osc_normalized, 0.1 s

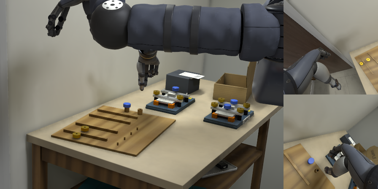R 549 -445 115, 0 -3 -100, 25 -97 3, 36, tips 15 21 125, 24 72 125, 6 72 125, -10 40 66, -21 39 60. L 611 -3 357, 0 0 -100, -100 0 0, 96, tips 15 12 123, 21 -106 124, 4 -106 125, -13 -107 122, -28 -104 102. Base. Camera 72 1142 578, 28 -92 -29, -95 -30 6

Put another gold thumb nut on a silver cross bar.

[0.049, 0.132, -0.003, -0.006, 0.014, 0.089, 0.24, 0.000, 0.000, 0.000, 0.000, 0.000, 0.000, 0.000, 0.000, 0.000, 0.000, 0.000, 0.000, 0.000, 0.000, 0.000, 0.000, 0.000, 0.000, 0.000, 0.000, 0.000, -1.00, 0.000, 0.000, 0.000, 0.000, 0.000, 0.000, 0.000, 0.000, 0.000, 0.000, 0.000, 0.000, 0.000, 0.000, 0.000, 0.000, 0.000, 0.000]
